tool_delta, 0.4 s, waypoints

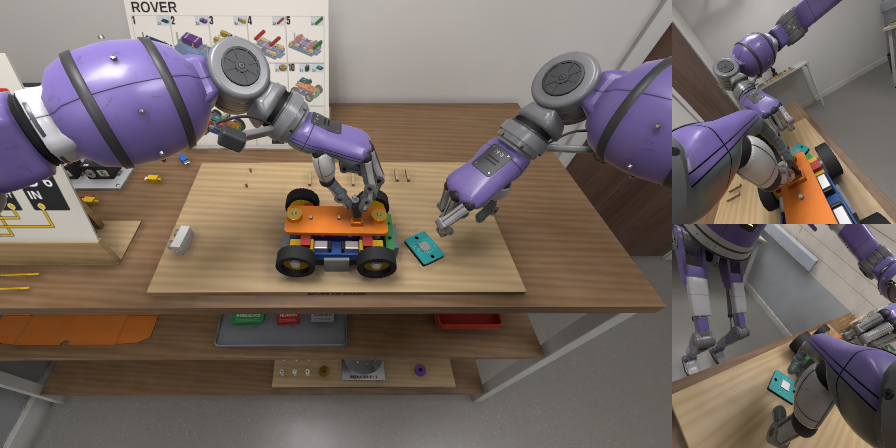R 202 383 313, 0 100 0, -89 -1 -45, 31, tips 16 15 108, 16 79 108, 6 43 74, -10 40 66. L 28 331 321, 23 96 -14, -97 23 1, 6, tips 15 -38 124, 23 -58 125, 6 -59 125, -10 -43 56. Base. Head 0 50. Camera 1254, 0 77 64, 100 0 0

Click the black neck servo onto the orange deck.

R500500500500500500501t500500500i499500500m500500500r500500500 L499502505504501497494t502472487i497516494m499514493r500500500 B500500500
